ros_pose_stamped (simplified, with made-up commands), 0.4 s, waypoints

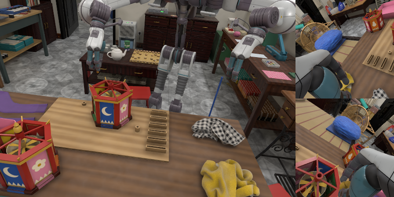R 757 -151 285, 1 0 -100, 96 29 1, 14, tips 21 41 153, 30 78 155, 6 74 154. L 601 438 345, 0 -1 -100, -99 17 0, 17, tips 21 -39 153, 30 -76 154, 6 -76 154. Camera 1465 425 694, -77 -33 -54, -44 89 8
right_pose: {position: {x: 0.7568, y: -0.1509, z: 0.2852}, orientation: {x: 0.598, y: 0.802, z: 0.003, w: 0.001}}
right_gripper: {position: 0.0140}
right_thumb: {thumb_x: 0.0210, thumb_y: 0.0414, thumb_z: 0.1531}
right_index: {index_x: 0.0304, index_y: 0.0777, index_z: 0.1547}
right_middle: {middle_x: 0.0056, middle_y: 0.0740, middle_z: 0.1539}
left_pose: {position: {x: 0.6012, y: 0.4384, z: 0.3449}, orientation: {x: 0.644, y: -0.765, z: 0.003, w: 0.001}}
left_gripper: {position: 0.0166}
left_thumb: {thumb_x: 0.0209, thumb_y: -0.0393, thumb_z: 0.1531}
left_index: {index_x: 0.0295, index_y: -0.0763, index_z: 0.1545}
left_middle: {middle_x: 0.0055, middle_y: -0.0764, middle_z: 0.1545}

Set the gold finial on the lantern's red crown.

right_pose: {position: {x: 0.7605, y: -0.0748, z: 0.2770}, orientation: {x: 0.556, y: 0.831, z: 0.001, w: 0.001}}
right_gripper: {position: 0.0001}
right_thumb: {thumb_x: 0.0229, thumb_y: 0.0552, thumb_z: 0.1491}
right_index: {index_x: 0.0297, index_y: 0.0684, index_z: 0.1520}
right_middle: {middle_x: 0.0061, middle_y: 0.0707, middle_z: 0.1527}
left_pose: {position: {x: 0.6015, y: 0.4386, z: 0.3451}, orientation: {x: 0.643, y: -0.765, z: 0.004, w: 0.001}}
left_gripper: {position: 0.0168}
left_thumb: {thumb_x: 0.0210, thumb_y: -0.0386, thumb_z: 0.1530}
left_index: {index_x: 0.0295, index_y: -0.0762, index_z: 0.1545}
left_middle: {middle_x: 0.0055, middle_y: -0.0767, middle_z: 0.1546}
